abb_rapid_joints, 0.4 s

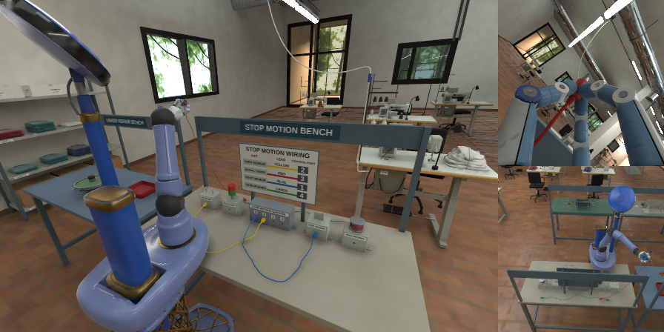R joints -21 14 27 101 38 -65 14, 589 309 1473, 90 8 43, -15 -88 46, 8, tips 0 -15 144, 5 2 141, -14 8 145. Torso joints 580. Base. Camera -511 -643 1604, 83 41 -37, 42 -91 -5
MoveAbsJ [-21.0,13.7,26.6,101.2,37.7,-65.3,14.2], vmax, fine, tool0;
g_MoveTo 8.2;
Set_thumb [0.0,-14.7,144.5];
Set_index [5.4,2.0,141.4];
Set_middle [-13.5,8.1,145.2];
Set_torso [580.4];
Set_base [0.0,0.0,0.0];

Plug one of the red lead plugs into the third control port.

MoveAbsJ [-27.6,19.5,26.8,83.3,43.6,-70.7,-5.0], vmax, fine, tool0;
g_MoveTo 6.1;
Set_thumb [-2.0,9.3,129.5];
Set_index [-2.0,-2.9,136.8];
Set_middle [11.7,-15.7,121.2];
